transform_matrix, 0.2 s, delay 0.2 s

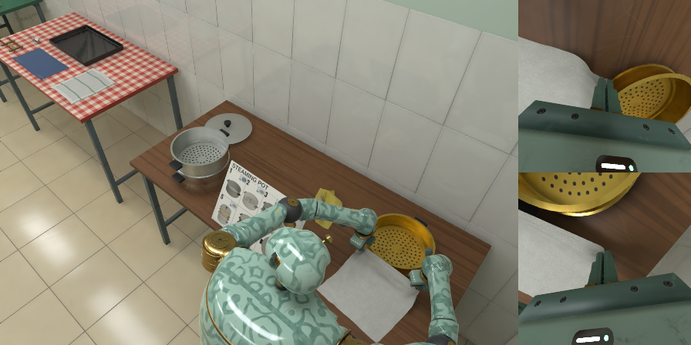R 608 -233 81, 17 10 -98, 70 -71 4, 2. L 609 18 85, 17 -1 -99, 99 1 17, 2. Base. Camera -326 -305 1462, 50 48 -72, 68 -73 -1
right matrix: 0.696 0.699 0.167 0.608 0.692 -0.714 0.102 -0.233 0.191 0.045 -0.981 0.081; gripper: 0.002
left matrix: -0.003 0.986 0.169 0.609 1.000 0.006 -0.014 0.018 -0.015 0.169 -0.985 0.085; gripper: 0.002
base: 0.000 0.000 0.000

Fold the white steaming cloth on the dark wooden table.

right matrix: 0.716 0.684 0.140 0.598 0.676 -0.729 0.106 -0.232 0.174 0.018 -0.984 0.085; gripper: 0.004
left matrix: 0.010 0.990 0.138 0.600 1.000 -0.008 -0.009 0.019 -0.008 0.139 -0.990 0.090; gripper: 0.000
